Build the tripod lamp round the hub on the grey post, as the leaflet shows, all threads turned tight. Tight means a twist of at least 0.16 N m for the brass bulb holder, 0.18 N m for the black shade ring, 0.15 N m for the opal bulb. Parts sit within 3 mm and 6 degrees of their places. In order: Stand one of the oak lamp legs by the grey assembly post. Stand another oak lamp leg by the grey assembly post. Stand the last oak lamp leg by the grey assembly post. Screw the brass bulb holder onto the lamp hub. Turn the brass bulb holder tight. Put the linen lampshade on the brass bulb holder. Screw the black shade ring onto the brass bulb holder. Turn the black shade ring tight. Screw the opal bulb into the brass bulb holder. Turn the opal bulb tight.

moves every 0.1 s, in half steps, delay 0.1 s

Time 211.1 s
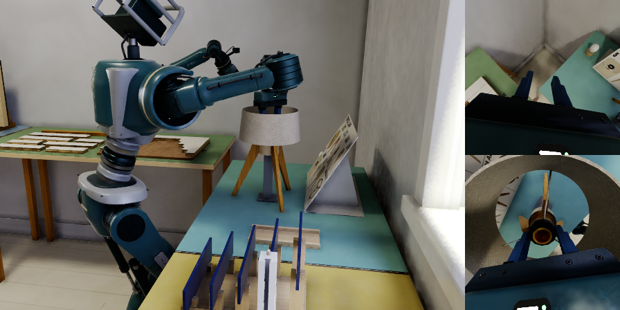C515 R533571603500600501413501451052e534517528 L508550723551578536540515410038e413542710

R499502497497608501500
R499502497500608500500e496486500
R499502497500608500500
R499502497497608501500
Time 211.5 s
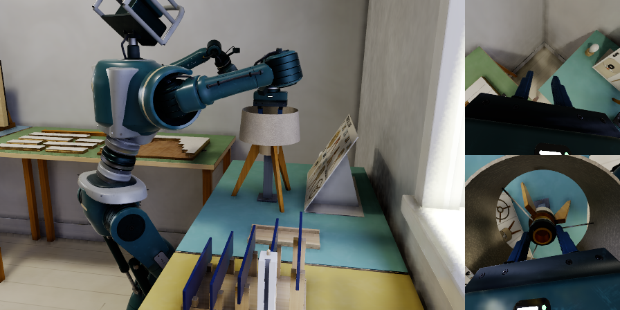C515 R533571603500600501408500540052e533514528 L508550723551578536540515410038e413541710

R499502497497608501500e496486500
R499502497500608500500
R499502497498608499500
R499502497498608499500e495484502
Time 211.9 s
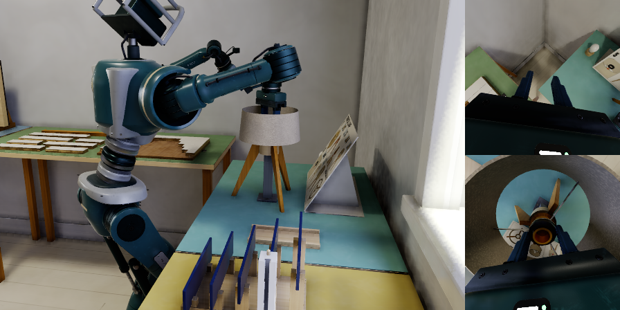C515 R533571603500600501467499594052e532511528 L508550723551578536540515410038e413542710

R499502497498608499500
R499502497498608499500
R499502497500608500500e493482502
R499502497500608500500
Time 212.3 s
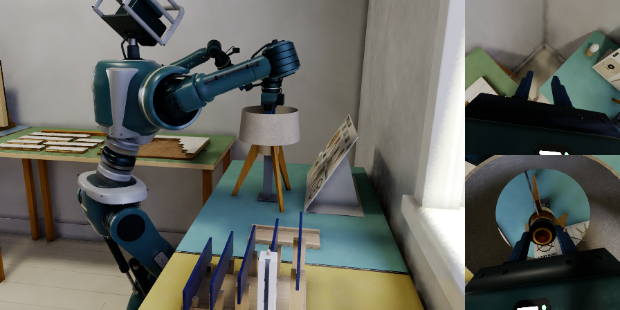C515 R533571603500600501547499588052e531508528 L508550723551578536540515410038e413541710

R499502497498608499500
R499502497498600499500
R499502497498562499500
R499502497497522501500
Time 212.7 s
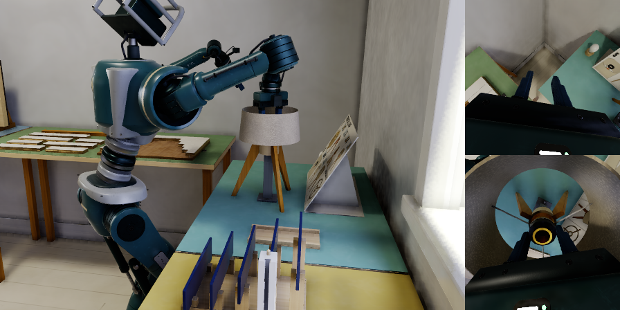C515 R533571603500600501593499538052e530506528 L508550723551578536540515410038e413541710

hold
hold
R499502497498498499511
hold
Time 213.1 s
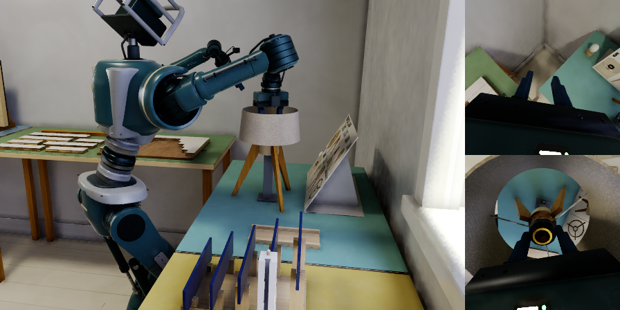C515 R533571603500600501596500528052e530506529 L508550723551578536540515410038e413541710

hold
hold
R500500500500492500500
R500500500500458500500e499500502
